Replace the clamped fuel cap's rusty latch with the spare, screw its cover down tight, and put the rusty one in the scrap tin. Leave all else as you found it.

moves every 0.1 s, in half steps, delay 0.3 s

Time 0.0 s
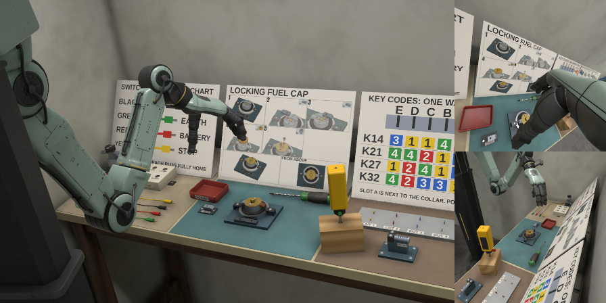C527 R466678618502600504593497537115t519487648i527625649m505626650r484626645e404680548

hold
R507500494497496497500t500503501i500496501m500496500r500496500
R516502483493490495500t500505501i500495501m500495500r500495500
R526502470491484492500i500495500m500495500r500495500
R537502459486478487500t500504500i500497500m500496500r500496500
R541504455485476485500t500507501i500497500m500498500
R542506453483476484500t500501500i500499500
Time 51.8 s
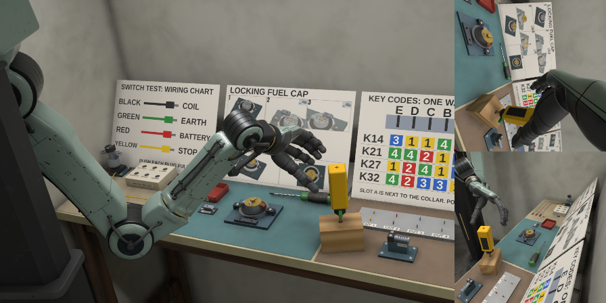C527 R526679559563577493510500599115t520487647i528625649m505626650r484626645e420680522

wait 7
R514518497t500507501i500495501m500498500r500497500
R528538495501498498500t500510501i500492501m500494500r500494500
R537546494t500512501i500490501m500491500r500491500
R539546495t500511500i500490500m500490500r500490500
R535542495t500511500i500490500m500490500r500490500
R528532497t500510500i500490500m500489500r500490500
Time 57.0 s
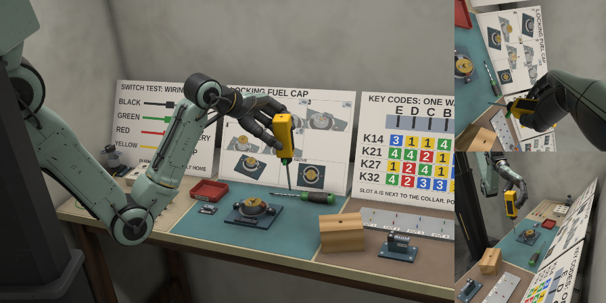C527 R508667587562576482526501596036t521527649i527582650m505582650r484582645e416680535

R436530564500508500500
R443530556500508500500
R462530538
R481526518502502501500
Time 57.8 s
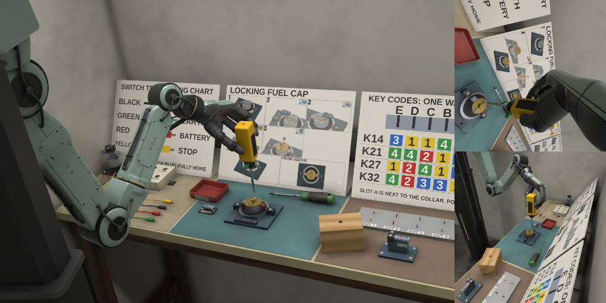C527 R485680608559576475538501593036t521527649i527582650m505582650r484582645e401683539

hold
hold
hold
R499508502496500498500
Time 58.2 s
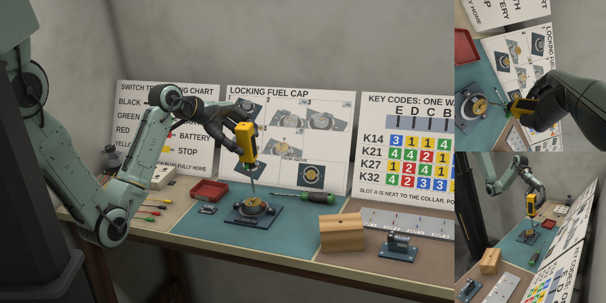C527 R485680609559577475538501593036t521527649i527582650m505582650r484582645e400683539

R498514504t499535488
R498510504496500498500
R499502502
R500498500500500500500
hold
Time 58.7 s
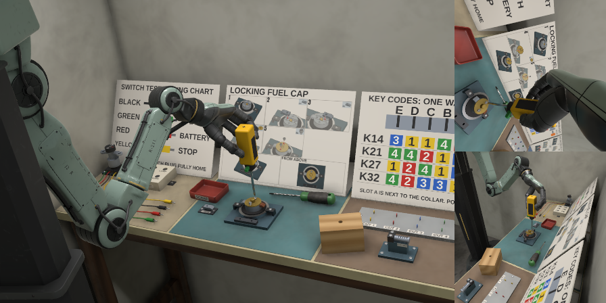C527 R485682609560576474538502593036t520527649i527582650m505582650r484582645e400683539

hold
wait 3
R498500499503500499500
R498506499
R498510499
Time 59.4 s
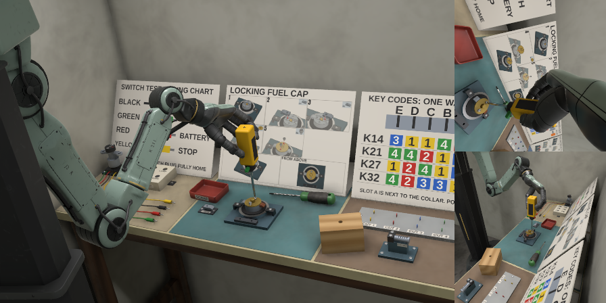C527 R485682609560576473538503593036t520527649i527582650m505582650r484582645e400683539

R498508499
R497504501
hold
R500504500
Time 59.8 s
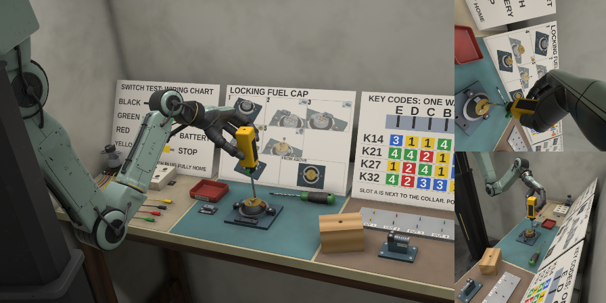C527 R485684609560576474538502593036t520527649i527582650m505582650r484582645e399684537

hold
R501506498
R501512498
R501516498
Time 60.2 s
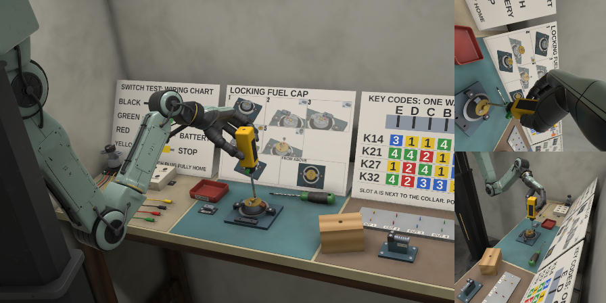C527 R485684609560576474538501593036t519527649i527582650m505582650r484582645e399684537

hold
R501516498
R501516498
hold
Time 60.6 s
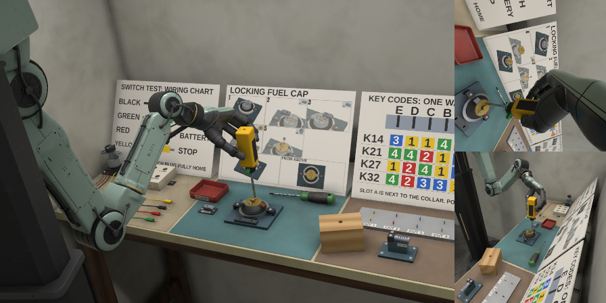C527 R485684609561575475538500593036t518527648i527581650m505582650r484583645e399684537

hold
hold
Rt504536489i500480494
hold
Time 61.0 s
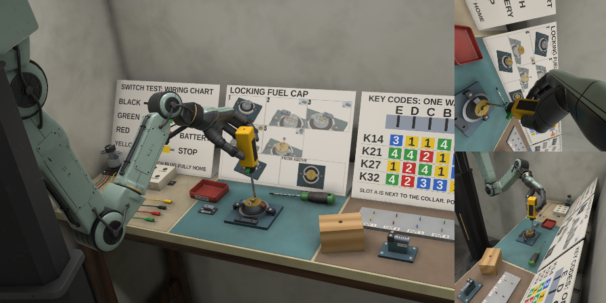C527 R485684609561575475538500593036t518527648i527581650m505582650r484583645e398684537

hold
hold
hold
hold
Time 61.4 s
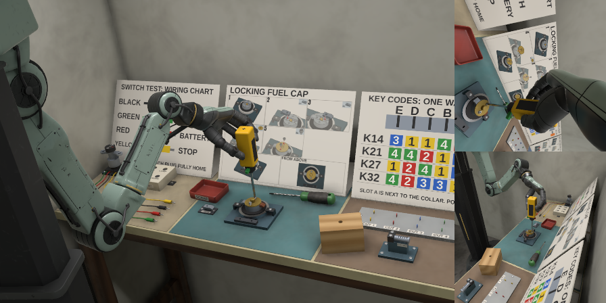C527 R485684609561575475538500593036t518527648i527581650m505582650r484583645e398684537

hold
hold
hold
hold
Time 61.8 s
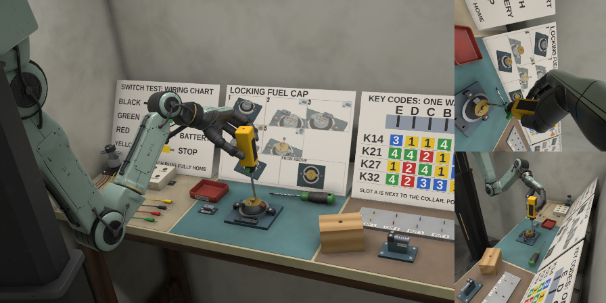C527 R485684609561575475538500593036t518527648i527581650m505582650r484583645e398684537

hold
hold
hold
hold
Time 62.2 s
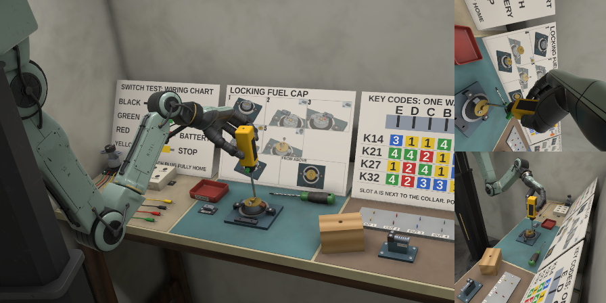C527 R485683609561575475538500593036t518527648i527581650m505582650r484583645e398684537

hold
hold
hold
hold
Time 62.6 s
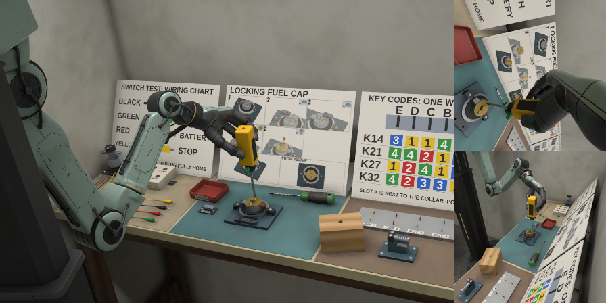C527 R485683609561575475538500593036t518527648i527581650m505582650r484583645e398684537

hold
hold
hold
hold
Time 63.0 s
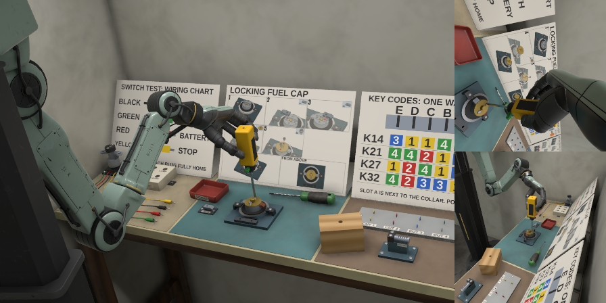C527 R485683609561575475538500593036t518527648i527581650m505582650r484583645e398684537

hold
R503510497
R502502496
R503496499
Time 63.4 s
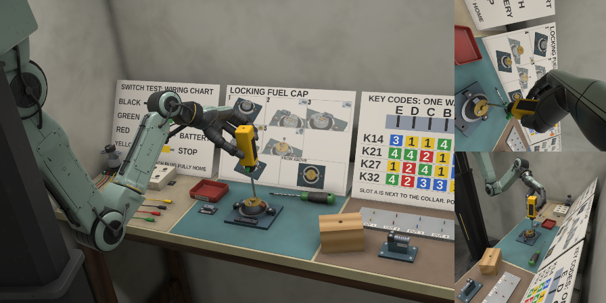C527 R485683609561575475538500593036t518527648i527581650m505582650r484583645e398684537

R503490499
R501482498
R502476496
R513476486500498500500
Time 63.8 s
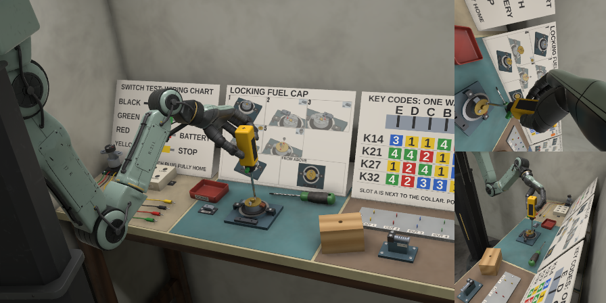C527 R485683609560576474538501593036t519527649i527582650m505582650r484582645e399684538

R531474470500494500500
R547468451500492500500
R559460438500492500500
R563456434500490500500
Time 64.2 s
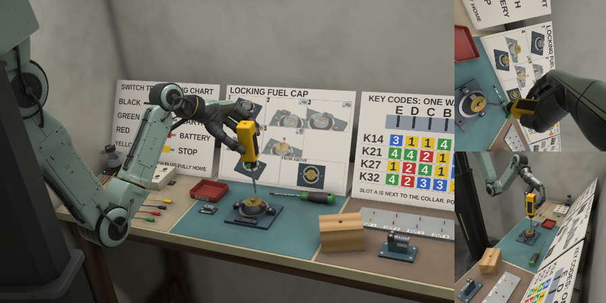C527 R487678607560576475536502593036t520527649i527582650m505582650r484582645e401683539

R566460433500488500500
R569470430498490499500
R570478428498490499500
R571490426500488500500
